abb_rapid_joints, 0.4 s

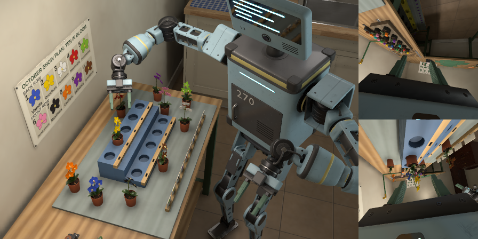R joints 51 89 -55 92 -32 49 97, 448 -451 1047, 49 69 -53, -82 57 -2, 65. L joints 83 65 -66 131 46 -82 67, 488 292 1135, 75 5 -66, -7 100 0, 59. Torso joints 507. Base. Camera 1137 664 2124, -51 -54 -66, -74 67 2
T_ROB_R: MoveAbsJ [50.9,88.6,-55.3,92.5,-31.9,49.5,97.3], vmax, fine, tool0;
T_ROB_R: g_MoveTo 65.3;
T_ROB_L: MoveAbsJ [83.3,64.7,-66.0,130.9,45.6,-82.0,67.3], vmax, fine, tool0;
T_ROB_L: g_MoveTo 58.5;
Set_torso [507.2];
Set_base [0.0,0.0,0.0];

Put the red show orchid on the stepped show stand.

T_ROB_R: MoveAbsJ [50.6,105.9,-62.7,99.3,-14.1,49.4,85.4], vmax, fine, tool0;
T_ROB_L: MoveAbsJ [83.3,64.7,-66.0,130.8,45.6,-82.1,67.3], vmax, fine, tool0;
